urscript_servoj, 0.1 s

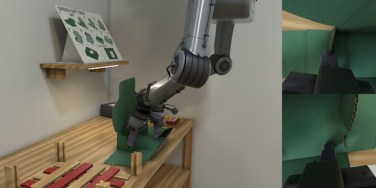R joints 0 13 -38 82 -33 -70 62, 310 -86 821, 0 1 -100, 14 -99 -1, 0. L joints -3 25 -50 93 3 -59 50, 345 124 845, 34 -2 -94, -3 -100 1, 2. Torso joints 655. Base. Camera -161 1187 1241, 40 -90 -16, -92 -40 1
servoj([0.0050, 0.2310, -0.6626, 1.4229, -0.5808, -1.2245, 1.0890]) # right
rq_move(255) # right
servoj([-0.0493, 0.4424, -0.8697, 1.6238, 0.0511, -1.0261, 0.8779]) # left
rq_move(249) # left
set_torso([0.655])
set_base([0.000, 0.000, 0.0000])

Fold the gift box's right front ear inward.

servoj([-0.0095, 0.2405, -0.6704, 1.4396, -0.5750, -1.2248, 1.0932]) # right
servoj([-0.0513, 0.4349, -0.8627, 1.6065, 0.0377, -1.0198, 0.8807]) # left
rq_move(255) # left
set_base([0.000, 0.000, 0.0001])
